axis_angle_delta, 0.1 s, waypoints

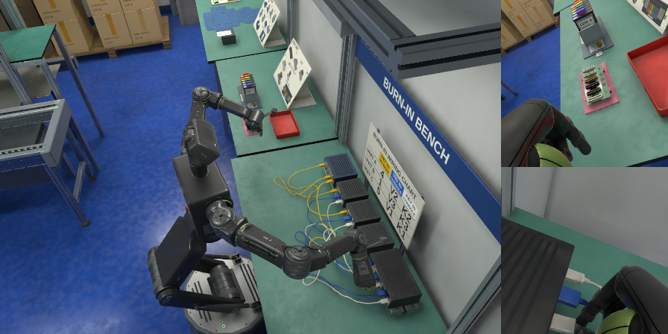R 499 -548 73, 24 -8 -97, -34 -94 -1, 0, tips 12 41 124, 16 55 125, 6 45 63, -10 43 56, -22 41 51. L 427 405 171, 17 0 -99, 1 -100 0, 9, tips 15 -30 124, 15 -64 125, 6 -43 74, -10 -41 66, -21 -39 60. Base. Camera -102 -1103 1498, 21 68 -70, 93 -37 -8

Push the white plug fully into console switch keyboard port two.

right position: 0.6 -0.2 0.2; rotation: -0.18 -0.98 0.08 0.3; thumb: 0.6 2.0 -0.8; index: 0.4 -1.9 -0.8; middle: 0.0 -0.1 0.1; ring: 0.0 0.1 0.0; little: 0.0 0.0 0.0
left position: 0.0 0.0 0.0; gripper: 0.9; thumb: 0.0 0.0 0.0; index: 0.0 0.0 0.0; middle: 0.0 0.0 0.0; little: 0.0 0.0 0.0
base: 0.0 0.0 0.0
